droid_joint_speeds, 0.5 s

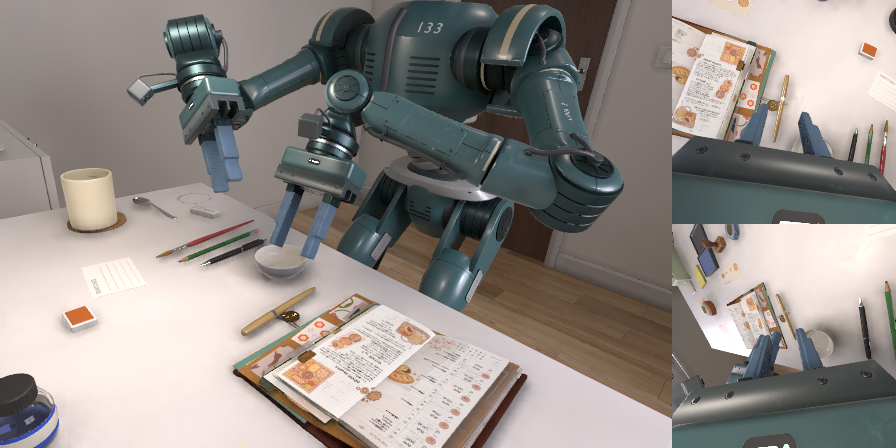R joints 64 12 -49 82 -110 85 59, 535 45 164, 12 57 -81, -3 -82 -58, 34. L joints 57 36 -62 115 -143 98 72, 502 152 97, 52 9 -85, 17 -99 0, 43. Torso joints 284. Camera 832 542 341, -67 -64 -39, -71 70 6

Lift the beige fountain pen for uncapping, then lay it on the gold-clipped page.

[0.00, 0.00, 0.00, 0.00, 0.00, 0.00, 0.00, 0.69, -0.24, 0.02, -0.16, -0.08, -0.27, -0.27, 0.08, 0.76, 0.000]
